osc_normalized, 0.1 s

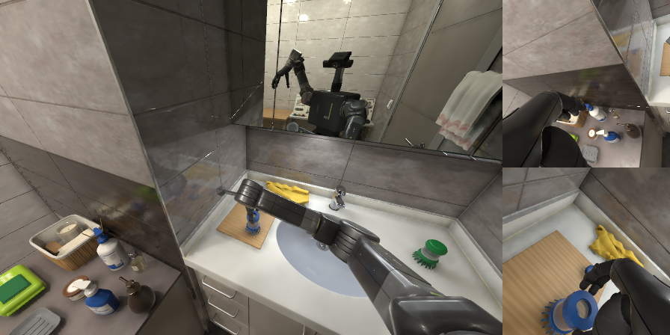R 536 -189 98, -1 0 -100, 83 -56 -1, 53, tips 9 12 124, 25 79 125, 6 80 125, -10 43 56, -22 42 51. L 276 246 479, 0 0 -100, -100 0 0, 96, tips 15 12 123, 21 -106 124, 4 -106 125, -13 -107 122, -28 -104 102. Base. Head -18 31. Camera 81 -28 615, 81 -27 -52, -32 -95 0

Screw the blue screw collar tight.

[0.005, -0.008, 0.044, 0.002, 0.005, 0.015, -0.21, 0.007, 0.004, 0.007, 0.000, 0.000, 0.000, 0.000, -0.006, 0.006, 0.000, -0.008, 0.026, -0.007, 0.011, 0.007, 0.000, 0.000, 0.000, 0.000, 0.000, 0.000, -1.00, 0.000, 0.000, 0.000, 0.000, 0.000, 0.000, 0.000, 0.000, 0.000, 0.000, 0.000, 0.000, 0.000, 0.000, 0.000, 0.000, 0.000, 0.000, 0.000, 0.000]
